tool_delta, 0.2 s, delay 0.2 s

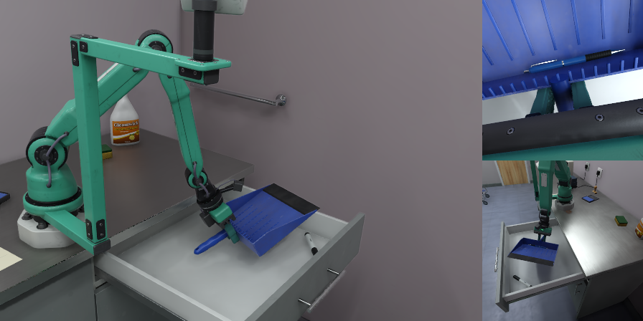R 12 682 1114, 47 88 12, 46 -12 -88, 22. Camera 758, 2 38 93, 100 -5 0

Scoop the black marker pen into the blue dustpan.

R460558505509466477478
